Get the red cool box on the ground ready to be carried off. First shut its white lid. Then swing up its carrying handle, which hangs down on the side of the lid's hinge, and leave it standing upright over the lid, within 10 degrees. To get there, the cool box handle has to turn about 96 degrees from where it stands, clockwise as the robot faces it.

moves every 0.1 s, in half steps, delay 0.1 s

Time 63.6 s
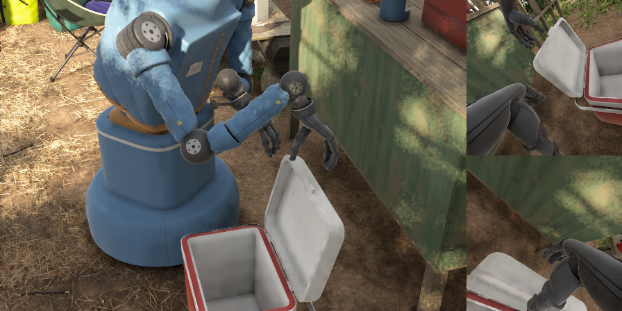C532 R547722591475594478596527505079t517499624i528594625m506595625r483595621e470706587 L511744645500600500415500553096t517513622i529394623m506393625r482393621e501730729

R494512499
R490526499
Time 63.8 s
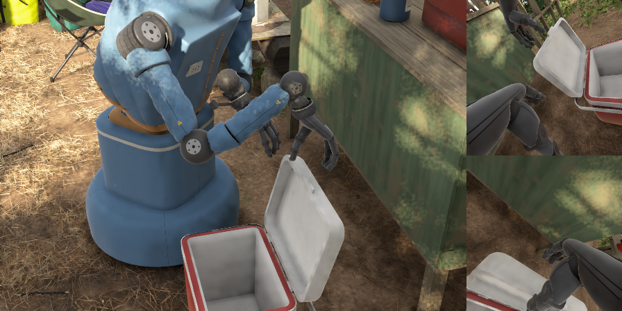C532 R546723591475594478596527505079t517499624i528594625m506595625r483595621e470707587 L511744645500600500415500553096t517513622i529394623m506393625r482393621e501730729

R488536497
R488540497 L500502500498500500500t500498501i500502501m500503500r500503500
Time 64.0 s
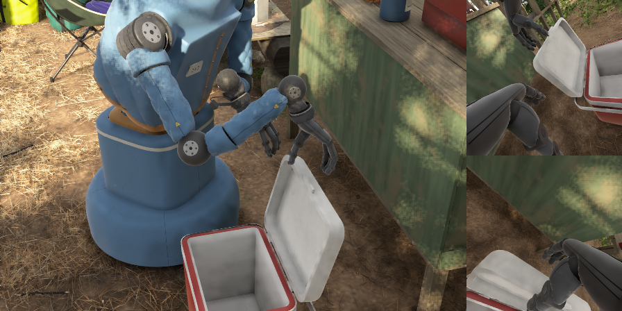C532 R545727591475594478596527505079t517499624i528594625m506595625r483595621e467709587 L511744645500600500415500553096t517513622i529394623m506393625r482393621e501730729

R490538499 L502520500493496505500t500492502i499508501m500508500r501508500
R486530499500498498500 L504544500491490513500t500489501i499511501m500512500r501512500
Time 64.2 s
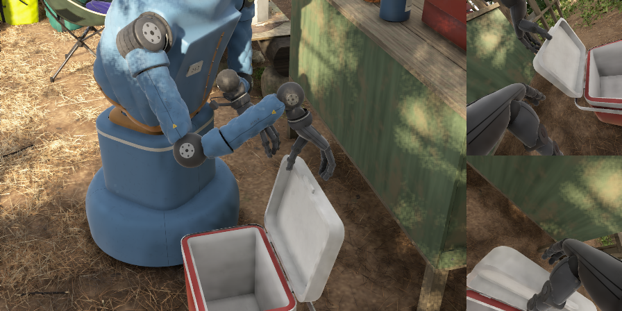C532 R544730591475594478596527506079t517499624i528594625m506595625r483595621e466710587 L511745645499600499415500553096t517511622i529395624m506395625r482395621e501730729

R468510495501498492500 L506564499486484519500t500489501i499512500m500512500r501512500
R451490489501500484500 L508576497482480522500t500489500i499510500m500512500r501511500
